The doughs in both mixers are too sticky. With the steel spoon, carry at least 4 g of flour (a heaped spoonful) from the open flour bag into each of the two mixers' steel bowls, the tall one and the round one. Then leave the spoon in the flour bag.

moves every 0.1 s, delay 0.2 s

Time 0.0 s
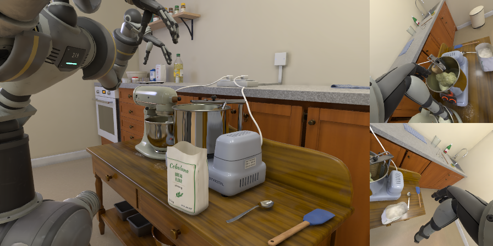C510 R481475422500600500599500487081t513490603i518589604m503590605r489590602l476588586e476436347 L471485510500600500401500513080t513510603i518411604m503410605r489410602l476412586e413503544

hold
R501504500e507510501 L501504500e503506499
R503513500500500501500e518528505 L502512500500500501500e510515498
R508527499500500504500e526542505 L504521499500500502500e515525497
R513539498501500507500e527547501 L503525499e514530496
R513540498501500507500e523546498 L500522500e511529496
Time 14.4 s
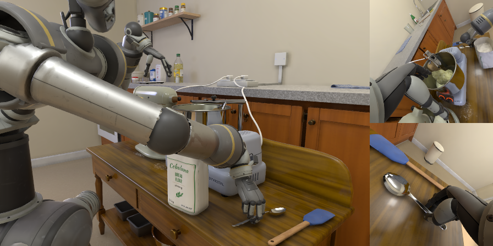C510 R547598409497600508540509409007t512529605i520547606m506548606r492534556l482533550e490526371 L471497510500600500401500513080t513510603i518411604m503410605r489410602l476412586e419520542

Rt501511496i498497497m499495497r500500498l500500498
Rt502518494i498494496m500492496l501500498
Rt502518493i499494496r500500497
Rt501510497i500497499m500495498
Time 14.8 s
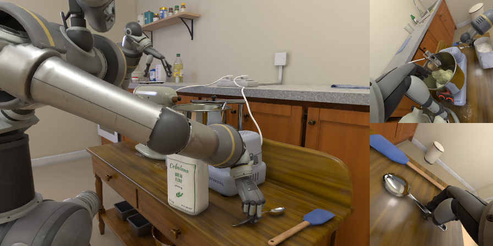C510 R547598409496600508540509409003t512530604i519544606m505546605r492534555l482533549e490526371 L471497510500600500401500513080t513510603i518411604m503410605r489410602l476412586e419520542

Rt500501500i500499500m499499500r500500501l499500500
Rt499496501i499500501m500501501l499500501
Rt500496500i499500500m500502500
Rt500496500i499501500m500502500
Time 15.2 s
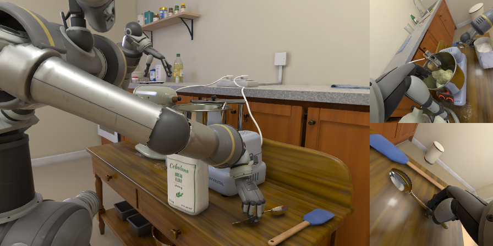C510 R547598409496600508540509409000t513533604i520544605m505546605r492534554l482533548e490526371 L471497510500600500401500513080t513510603i518411604m503410605r489410602l476412586e419520542

Ri500501500
Rt500496500i500504500m499504500
Rt500494500i500509500m500507500
Ri500509500
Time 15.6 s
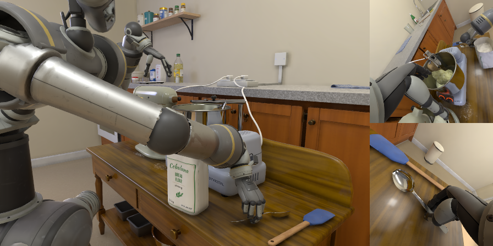C510 R547598409496600508540509409006t513528604i519546606m505548605r492534555l482533549e490526371 L471497510500600500401500513080t513510603i518411604m503410605r489410602l476412586e419520542

Rr500500501l501500501
Rt500499501i501502500
R500499500502500496500t500501501
R500499500503501493500
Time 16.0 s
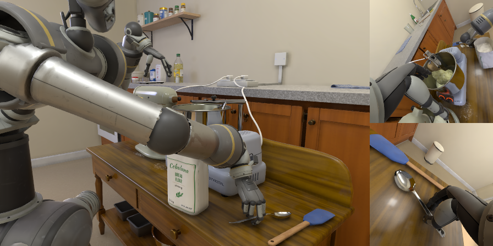C510 R547598409496600508540509409019t512523604i519555605m505554605r492534555l482533550e490526371 L471497510500600500401500513080t513510603i518411604m503410605r489410602l476412586e419520542

R499499499t500501500
R499500500501500499500
hold
hold
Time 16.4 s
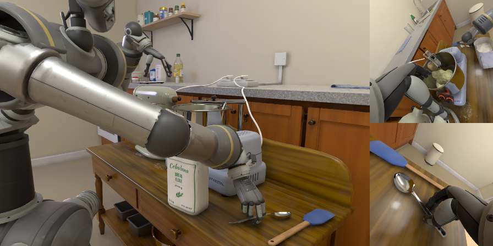C510 R547598410503599511540509409018t512524605i520555605m505555605r492534556l482533550e489527367 L471497510500600500401500513080t513510603i518411604m503410605r489410602l476412586e419520542

hold
R500499499t500502500i500498500m500498500
Rt500505500i500495500m500495500
Rt500505500i500495500
Rt500505500i500494500m500495500
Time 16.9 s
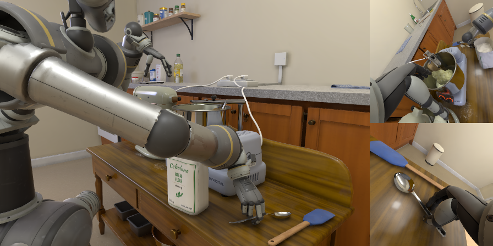C510 R547597409503599511540509409016t512525605i520554605m505554605r492534556l482533550e490526367 L471497510500600500401500513080t513510603i518411604m503410605r489410602l476412586e419520542

Rt500505500i500494500m500495500
Rt500505500i500494500m500495500
Rt500500499i500499500m500495500
Rt500504499i499496499m500499500
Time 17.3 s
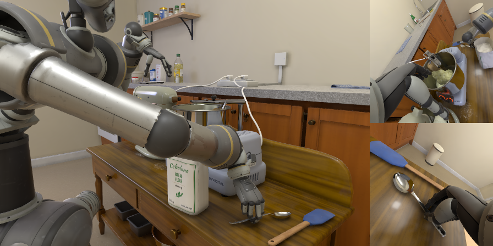C510 R547597409503599511540509409006t513529605i521548606m505547605r492534556l482533550e490526367 L471497510500600500401500513080t513510603i518411604m503410605r489410602l476412586e419520542

Rt501510497i498494498m500498498r500500499l500500499
Rt502517495i498491497m500496497r500500497l500500498
Rt502519493i498490496m499493496
Rt501515494m499495497l501500498
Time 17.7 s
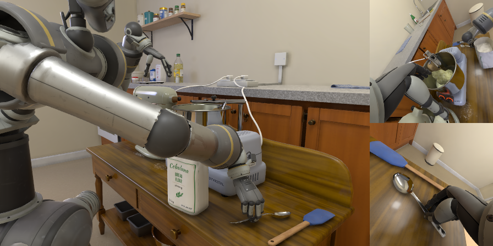C510 R547597409503599511540509409003t513530605i520547606m505545605r492534555l482533550e490526367 L471497510500600500401500513080t513510603i518411604m503410605r489410602l476412586e419520542

Rt501512496i498491497m500497499r499500498l501500498
Ri498492497r499500498
Rt500508497i498494497m501500500r500500498l500500498
R500500500
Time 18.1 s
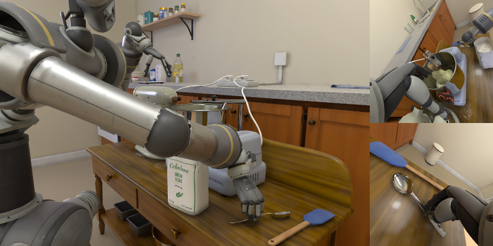C510 R547597409503599511540509409000t513533604i521546606m505543604r492534552l483533547e490526367 L471497510500600500401500513080t513510603i518411604m503410605r489410602l476412586e419520542

R500498500
R500495500
R500493501t501504499i499496499m499499500r499501500l500501500
R501493500t501505499i500497500m499498500
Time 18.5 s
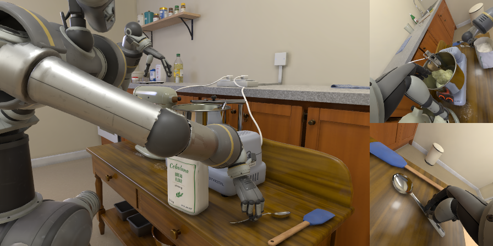C510 R547596409503599511540509409000t513536603i519544604m506544604r492534551l483533546e490526366 L471497510500600500401500513080t513510603i518411604m503410605r489410602l476412586e419520542

R500495500t501506498i499496499m499497499
Rt501507497r500501499
Rt501509497i499495498m500496498l500500499
R500500500t501510496i499494498r500501498l500501499
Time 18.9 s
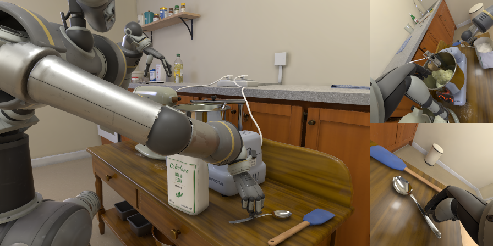C510 R547594409503599511540509409000t513537603i519543605m505543604r491534551l482534546e490525365 L471497510500600500401500513080t513510603i518411604m503410605r489410602l476412586e419520542

Rt502510496m500496498l500501499
Rt501502499i499498499m500499500r500501498l500501498
Rt501500500m500500501l500500499
Rr500500501l501499500
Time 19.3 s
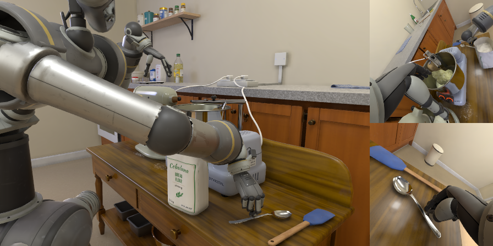C510 R547594409503599511540509409000t513538603i520543605m505543604r491535549l482535544e490525365 L471497510500600500401500513080t513510603i518411604m503410605r489410602l476412586e419520542

Rt500501500i500498500r500499502l501499502
hold
Rt500502499m500500499
R500500500499502500500i500499499r500500501l500500501
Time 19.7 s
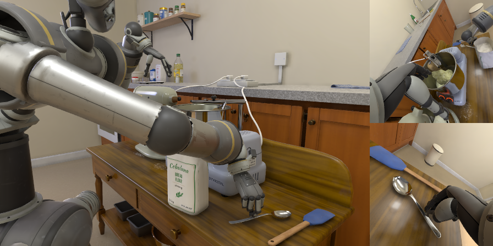C510 R547594409503599511540509409000t513536604i520543605m505543605r492535549l482534545e490525365 L471497510500600500401500513080t513510603i518411604m503410605r489410602l476412586e419520542

R500500501499508500500t500497500i500504500m500504500r500500502l500500501
R499500501500513500500t500490501i501510501m500510501r500499504l500500503
R500500501500514500500t500488501i501511501m500512501r500499504
R500500501500513500500i500509500r500499503
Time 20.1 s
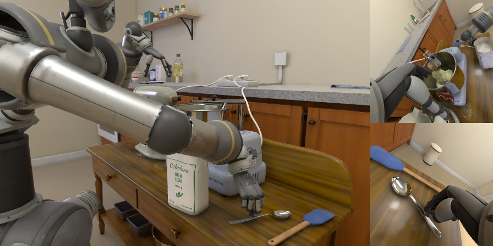C510 R547594410504599510533508406000t512534604i520544605m505545604r492535551l482534546e490525368 L471497510500600500401500513080t513510603i518411604m503410605r489410602l476412586e419520542

R500501501500511500500t500495500l500500501
R500503500500507500500r500500501l500500501
R500506500
R500508500i500501500
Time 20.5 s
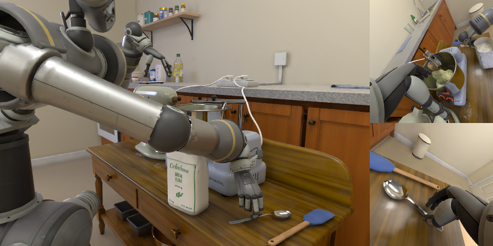C510 R547594410505599509516509402019t512524604i520555605m505556605r492534555l482534549e490526373 L471497510500600500401500513080t513510603i518411604m503410605r489410602l476412586e419520542

R500509500l500499501
R500507500
R500504500
hold
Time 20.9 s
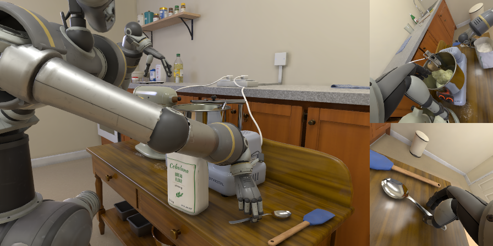C510 R547597410505599509515509401020t513523604i520556605m505556605r492534555l482533550e489527375 L471497510500600500401500513080t513510603i518411604m503410605r489410602l476412586e419520542

hold
Ri500498500m500499500
R500500500500501499500t500504500i500495500m500495500
Ri500494500
R500500499500500500500t500504500i500494500m500495500
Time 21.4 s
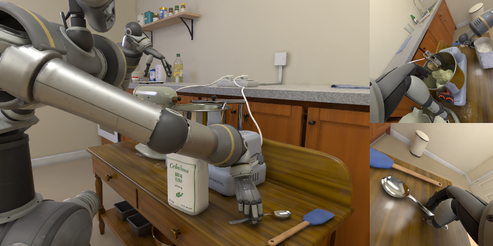C510 R547598410506599509514508401018t513524604i520554606m505555605r492534555l482533550e489527375 L471497510500600500401500513080t513510603i518411604m503410605r489410602l476412586e419520542

Rt500504500i500494500m500495500
Rt500504500i500494500m500495500
Rt500504500i500494500m500495500
Rt500501500i499498500m500498500
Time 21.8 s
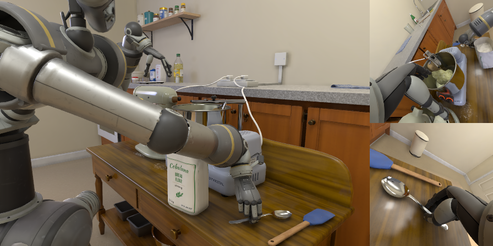C510 R547598410506599509514508401007t513528605i521547606m505548606r492534555l482533550e489527375 L471497510500600500401500513080t513510603i518411604m503410605r489410602l476412586e419520542

Rt501507498i498496498m500497498
Rt501514495i498494497m500495497r500500498l501500498
Rt502518493i498492496m500493496
Rr500500497
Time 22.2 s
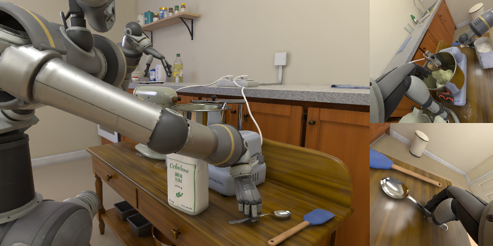C510 R547598410506599509514508401005t513529605i520546606m505547605r492534555l482533550e489527375 L471497510500600500401500513080t513510603i518411604m503410605r489410602l476412586e419520542

Ri498491496m499492496l501500498
Rt502515495i498491497m499493497r500500498
R500501500t502511496i499493497r500500498l500500498
hold
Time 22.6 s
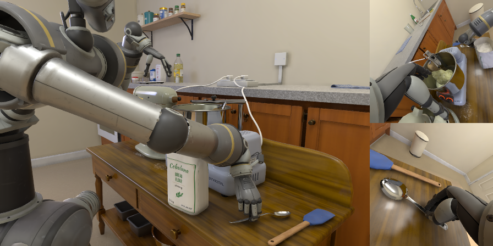C510 R547597410506599509515508401000t512533603i520544605m505545604r492534552l483533547e489527375 L471497510500600500401500513080t513510603i518411604m503410605r489410602l476412586e419520542

Rt502513495i498492497m500494497r500500498l500500498
hold
R500500500r500500498l500501498
hold
Rt502509497i499494498m500497499r500501498
Rt501503499i500497499m500499500r500501500l500501500
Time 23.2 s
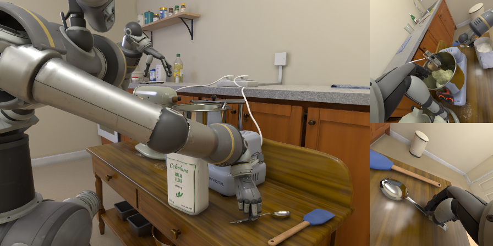C510 R547597410506599509515509401000t512534603i519543605m505544604r492534549l482533544e489527374 L471497510500600500401500513080t513510603i518411604m503410605r489410602l476412586e419520542

hold
Rt501501500i499499499m500501500l500500501
Rt501496501i500504500m500505501r499500503l500500502
Rt500491501i500509500m500509501r500499503l500499503
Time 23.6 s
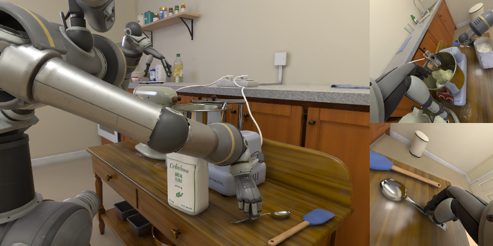C510 R547597410506599509515509401000t512534603i520543605m505544604r492535549l482535544e489527374 L471497510500600500401500513080t513510603i518411604m503410605r489410602l476412586e419520542

Rt500490501i501511501m500509501r500499506l500499505
Rt500491501i500508500
Rm500503500r500501503l501499502
Rt500499501r500500501l501500501
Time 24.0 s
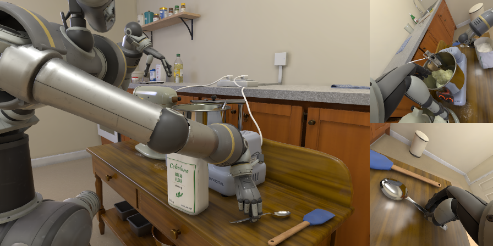C510 R547597410506599509514508401014t512526604i520552606m505553605r492533553l482533548e489527374 L471497510500600500401500513080t513510603i518411604m503410605r489410602l476412586e419520542

hold
R500502500t500501500
R500505500499500502500
R500505501498500502500
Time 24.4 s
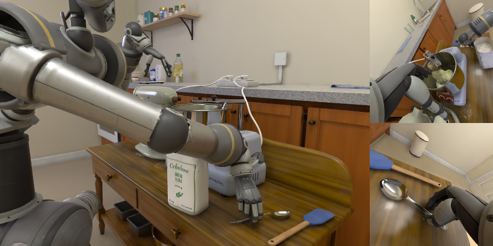C510 R547597410506599509514508401018t512524605i520554605m505554605r492533555l483533550e489527375 L471497510500600500401500513080t513510603i518411604m503410605r489410602l476412586e419520542

hold
hold
R500502500t500501500i500501500m500501501
Rt500504500i500497500m500497501
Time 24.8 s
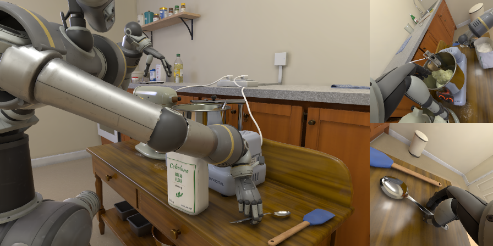C510 R547598410504600507514507401017t513524605i520554605m505554605r492533555l483533550e489527377 L471497510500600500401500513080t513510603i518411604m503410605r489410602l476412586e419520542

R500502501501499500500t500505500m500496501
Rt500505500i500496501
Rt500505500i500496500m500496500
Rt500505500i500495500m500496500
Rt500501500i500494500m500499500
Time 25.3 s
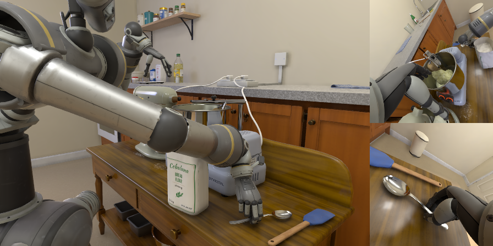C510 R547598410504600508515507401009t513529605i520551606m505550605r492533555l483533550e489527377 L471497510500600500401500513080t513510603i518411604m503410605r489410602l476412586e419520542

Rt500500499i500495500m500501500
Rt500506498i500498499m500499499
Rt501514496i499496498m500495498r500501498l500500499
Rt502519494i498494497m499493497r500500497l500500498
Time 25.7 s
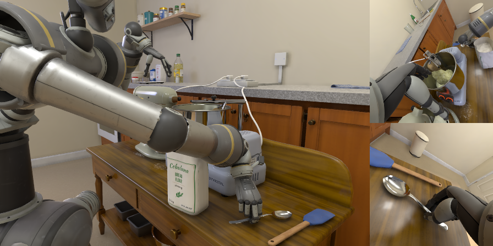C510 R547598410504600508515507401007t513529605i520547606m505550605r492533555l483533550e489527377 L471497510500600500401500513080t513510603i518411604m503410605r489410602l476412586e419520542

Rt502518494i498493497m499492497
Ri499494497r500500498l500500498
Rr500500498l500500498
Ri499494498r500500498
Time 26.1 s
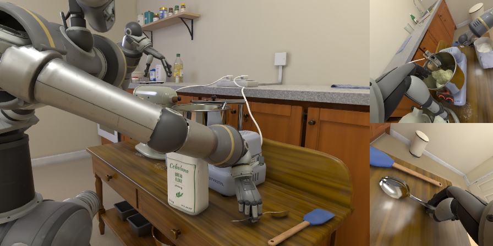C510 R547598410504600508515507401000t513540602i519546605m505545603r492534553l482533548e489527377 L471497510500600500401500513080t513510603i518411604m503410605r489410602l476412586e419520542

R500500500m500496498r500500498l501500498
R500499500r500500498
R500497500r500500498l500501498
R500492500t502510496r500500498l500500498
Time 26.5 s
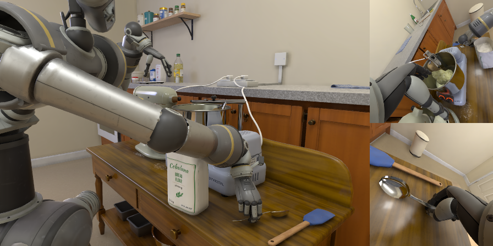C510 R547598410504600508515507401000t513540602i520545605m505545603r492534551l483533546e489527377 L471497510500600500401500513080t513510603i518411604m503410605r489410602l476412586e419520542

R500488500l500500498
R500486499501500501500r499501499l500501499
R501484499502500502500i498493497m500495498
R501481499502500503500
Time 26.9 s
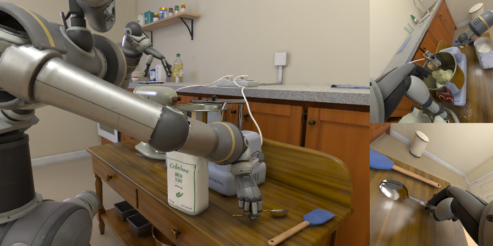C510 R547595410504600508515508401000t513540602i520545605m505545603r492533548l482534543e490525374 L471497510500600500401500513080t513510603i518411604m503410605r489410602l476412586e419520542

R500480500502499503500i499494498r500501499l500501499
R500481500502499502500
R501483500503500502500r500501499
R500487500502500502500r500501500
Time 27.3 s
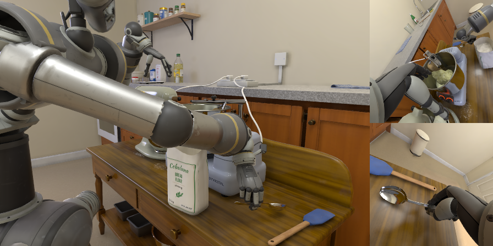C510 R547587410500599511516511402000t513541602i520544604m505545604r491535547l482535543e492521370 L471497510500600500401500513080t513510603i518411604m503410605r489410602l476412586e419520542

R500492499501500502500
R500496500t501509496i498494498r500501500
hold
R500500500
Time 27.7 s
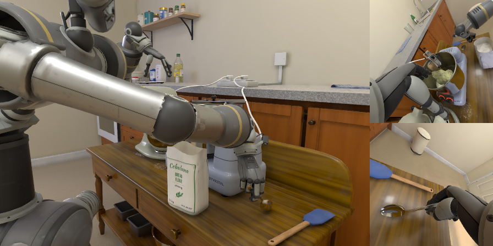C510 R547582410498599514515514402000t513541602i520544605m505545604r492536547l482535542e493520369 L471497510500600500401500513080t513510603i518411604m503410605r489410602l476412586e419520542

hold
hold
R499500498500499500500t501505498i499496498m500497499
R496500496500498500500t501501500i499498499m500499500
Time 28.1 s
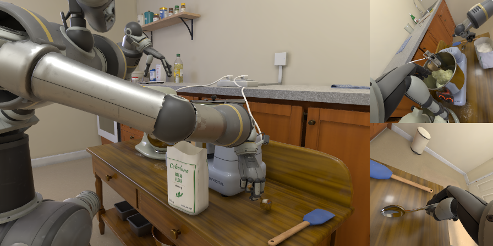C510 R547582410498599514515514402000t513541602i520544605m505545604r492536547l482535542e493520369 L471497510500600500401500513080t513510603i518411604m503410605r489410602l476412586e419520542

R493500493500496500500l500499501
R491500491500495500500r500500501
R489500488500494500500
R487500486500493500500m500498499
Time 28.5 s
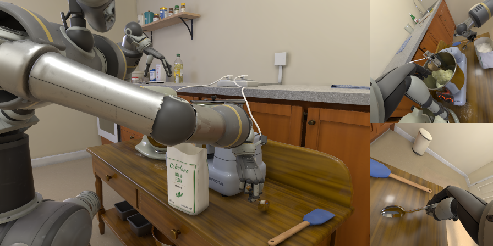C510 R544581407497599514520514403000t513540603i519544605m505545604r492536547l482535543e492520363 L471497510500600500401500513080t513510603i518411604m503410605r489410602l476412586e419520542

R486500486500492500500
R486500486500492500500t500504498i500497499
R487500486500493500500
R487500485500493500500
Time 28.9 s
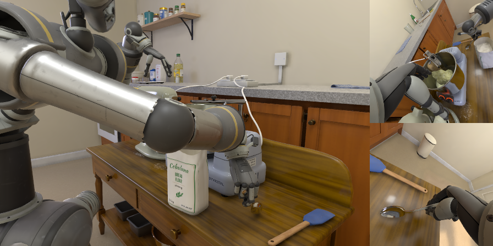C510 R538582401496599514531514406000t513540603i519544605m505545604r492536548l482534543e491520352 L471497510500600500401500513080t513510603i518411604m503410605r489410602l476412586e419520542

R487499486500492500500t500503499
R487499486500492500500
R487500486500493500500
R486500486500493500500m500497499
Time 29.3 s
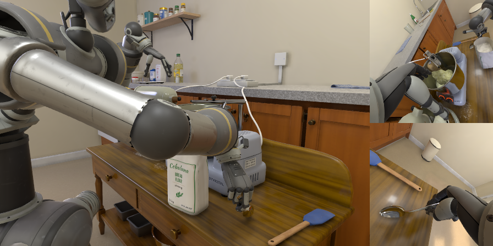C510 R533581395494599513542514410000t513540603i520544605m505545604r492536548l482534543e488520342 L471497510500600500401500513080t513510603i518411604m503410605r489410602l476412586e419520542

R487500487500493500500r500500499
R489501488500493500500t500504498
R492505490500495500500t500505498
R494508493500497500500i499497499l500501499
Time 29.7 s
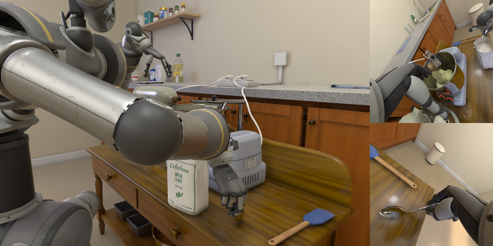C510 R527581389493599512551514415000t513540603i520544605m506545604r492536547l482534543e485519334 L471497510500600500401500513080t513510603i518411604m503410605r489410602l476412586e419520542

R496510497
R499511499500499500500t500503499i499498499m499498499
R500513500l501500500
R500513500
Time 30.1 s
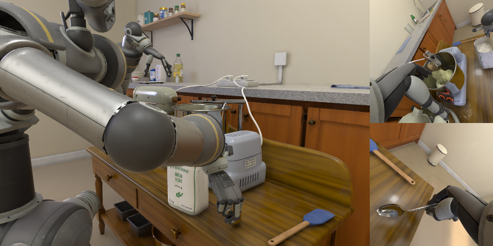C510 R525586387493599512554514417000t513540603i520544605m505545604r492536547l481535542e484520332 L471497510500600500401500513080t513510603i518411604m503410605r489410602l476412586e419520542

R500513500
R500513500t501504498i499496499
R500513500
R500513500t501505498m500497499
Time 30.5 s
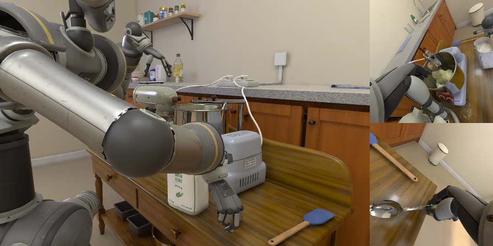C510 R525591387493599512554514417000t512540603i520545605m505545604r492536547l482535543e483523333 L471497510500600500401500513080t513510603i518411604m503410605r489410602l476412586e419520542

R500512500
R500510500i499496498
R500507500t501506498
R500505500
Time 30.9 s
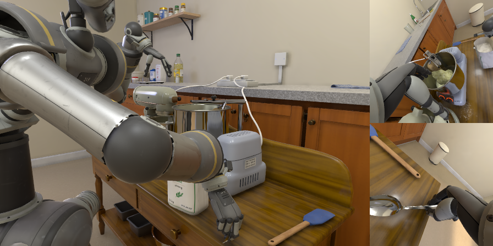C510 R525596387493599512554514417000t512540603i520544605m505544604r492536547l482535543e482525334 L471497510500600500401500513080t513510603i518411604m503410605r489410602l476412586e419520542

hold
Rt501506497m500497498
Rt501507497i499495498
Rm500496498
hold
